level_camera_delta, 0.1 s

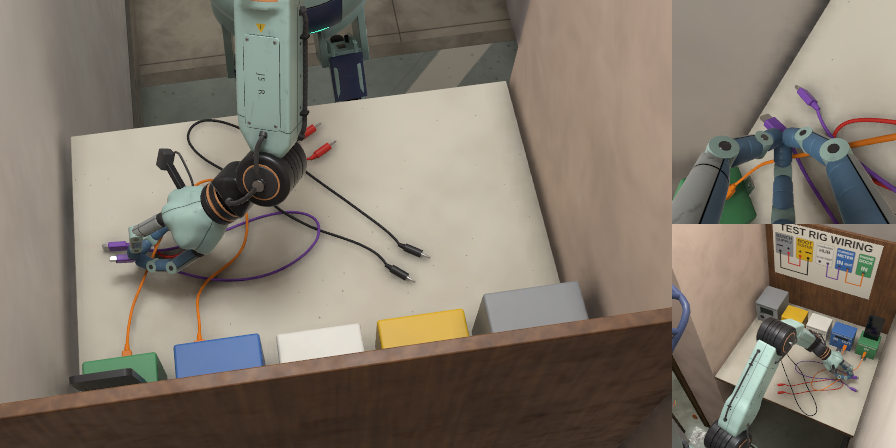R -277 1275 591, -75 64 -16, 63 77 13, 0, tips 0 -10 146, 7 2 147, -7 3 147. Base. Camera 1328, -1 90 45, 100 1 0

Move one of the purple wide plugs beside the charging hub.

R502496500504496503499t500502499i495499498m505498498 B500500500
